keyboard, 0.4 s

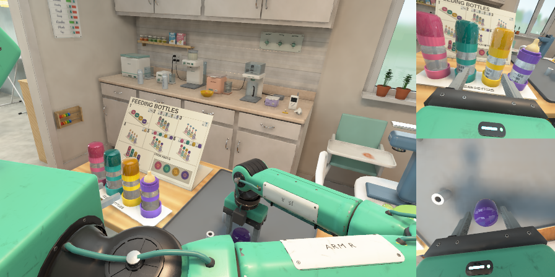R 129 547 527, 0 100 0, 83 0 -56, 69. L -294 510 649, 55 10 83, 83 1 -55, 77. Base. Camera 585, 3 42 91, 100 -6 0

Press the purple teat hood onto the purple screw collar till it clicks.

R> f5
